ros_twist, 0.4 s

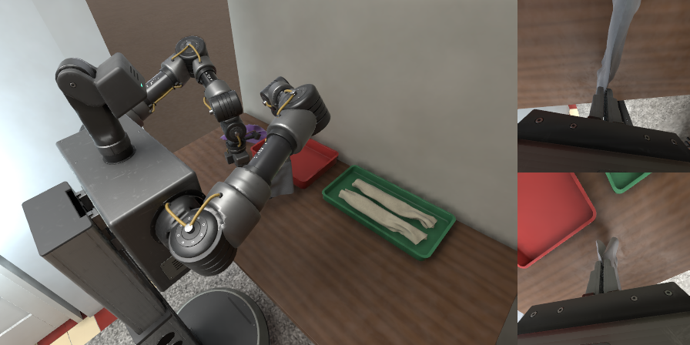R 569 -2 1057, 0 0 -100, -33 -94 1, 4. L 392 60 1058, 0 0 -100, -33 -95 1, 4. Base. Camera -20 -563 1755, 45 57 -68, 73 -68 -9

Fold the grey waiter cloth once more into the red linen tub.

right_twist: {linear: {x: -0.008, y: -0.003, z: 0.035}, angular: {x: 0.00, y: 0.01, z: -0.50}}
right_gripper: {position: 0.006}
left_twist: {linear: {x: 0.033, y: 0.084, z: 0.033}, angular: {x: 0.01, y: -0.01, z: -0.52}}
left_gripper: {position: 0.000}
cmd_vel: {linear: {x: 0.000, y: 0.000}, angular: {z: 0.000}}
